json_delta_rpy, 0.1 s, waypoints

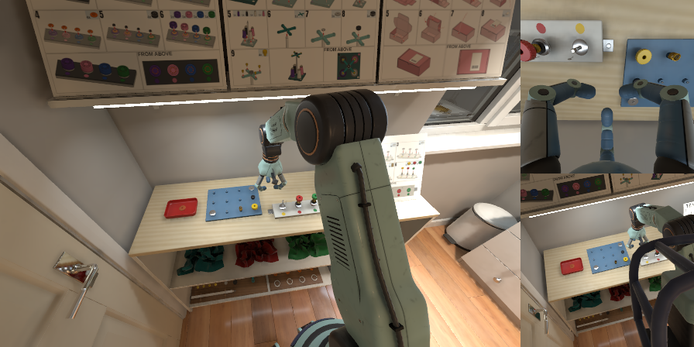R 526 -90 101, 0 0 -100, 73 69 0, 36, tips 0 -26 132, 23 13 132, -22 13 132. Base. Head -25 42. Camera 47 175 666, 67 -31 -67, -42 -91 0

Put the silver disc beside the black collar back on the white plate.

{"arm": {"position": {"x": 45.1, "y": 21.0, "z": -3.0}, "rotation": {"roll": 0.3, "pitch": 0.0, "yaw": -0.5}, "thumb": {"thumb_x": 0.0, "thumb_y": 0.1, "thumb_z": 0.0}, "index": {"index_x": 0.1, "index_y": 0.0, "index_z": -0.1}, "middle": {"middle_x": 0.0, "middle_y": 0.1, "middle_z": -0.1}}, "base": {"forward": 0.2, "left": 0.5, "turn_left": 0.0}, "head": {"pan": 0.3, "tilt": 0.0}}
